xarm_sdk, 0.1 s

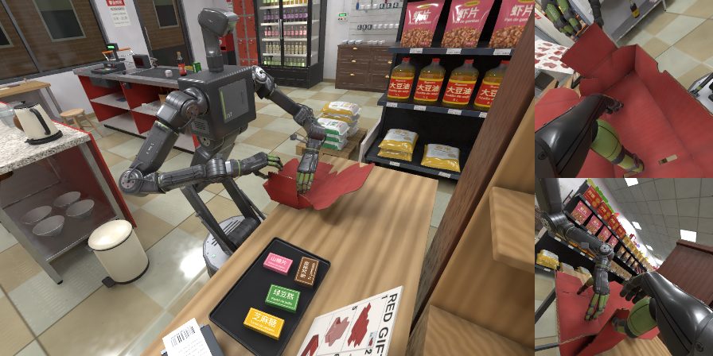R 355 -118 954, 38 55 -74, 41 62 67, 40, tips 15 19 124, 21 74 125, 4 75 125, -12 75 122, -28 77 109. L 406 45 819, 2 4 -100, -9 100 4, 96, tips 16 12 123, 21 -106 124, 4 -106 125, -13 -107 122, -28 -104 102. Base. Camera 834 -783 1477, -50 66 -56, 82 57 -7
right.set_servo_cartesian([354.9, -118.1, 954.1, 138.0, 0.4, 146.2])
right.set_gripper_position(358)
right.move_thumb(14.7, 19.1, 124.5)
right.move_index(21.0, 74.3, 125.2)
right.move_middle(4.3, 74.6, 125.3)
right.move_ring(-12.5, 75.2, 121.8)
right.move_little(-27.6, 76.8, 109.4)
left.set_servo_cartesian([406.5, 45.0, 819.1, 178.0, 1.3, -175.0])
left.set_gripper_position(850)
left.move_thumb(15.5, 11.8, 122.9)
left.move_index(21.1, -105.9, 124.1)
left.move_middle(4.0, -106.4, 125.4)
left.move_ring(-12.5, -106.9, 121.6)
left.move_little(-28.1, -104.4, 102.2)
base.move(0.0, 0.0, 0.0)

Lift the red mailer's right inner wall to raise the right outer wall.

right.set_servo_cartesian([355.5, -78.8, 954.3, 140.1, 0.1, 146.2])
right.set_gripper_position(344)
right.move_thumb(15.6, 21.0, 124.4)
right.move_index(21.0, 74.4, 125.3)
right.move_middle(4.3, 74.7, 125.3)
right.move_little(-27.5, 76.7, 109.4)
left.set_servo_cartesian([402.4, 45.9, 809.4, 175.8, 0.5, -175.2])
left.move_thumb(15.0, 12.0, 123.1)
left.move_index(21.1, -105.6, 124.2)
left.move_middle(5.4, -111.0, 125.8)
base.move(0.2, -0.1, 0.0)
